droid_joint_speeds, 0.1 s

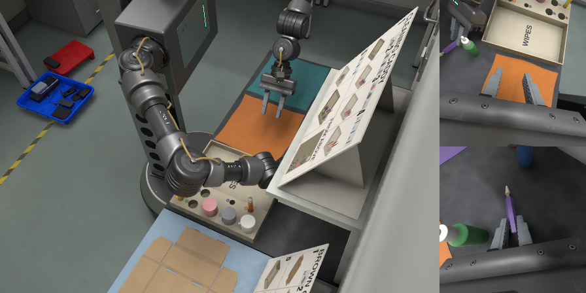R joints 82 46 -108 92 -24 2 -102, 625 -219 16, 39 56 -73, 82 -57 0, 17. L joints 97 11 -100 109 -42 -1 -82, 439 -105 149, -2 -61 -79, -100 3 0, 40. Torso joints 688. Base. Camera 735 -1026 1253, -29 53 -80, 92 39 -8

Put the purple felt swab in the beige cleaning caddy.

[0.01, 0.00, 0.00, 0.00, -0.01, 0.00, 0.01, 0.87, 0.00, 0.00, 0.00, 0.00, 0.00, 0.00, 0.00, 0.64, 0.000, 0.000, 0.000, 0.00]
